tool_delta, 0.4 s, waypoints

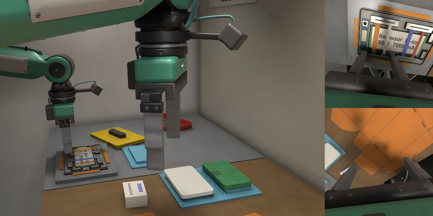R 0 159 443, 0 100 0, -21 0 -98, 110. L -264 310 872, 1 100 0, 27 0 -96, 55. Base. Camera 353, -1 24 97, 100 3 0

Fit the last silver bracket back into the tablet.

R500499500 L500499503500500500485 B500500500
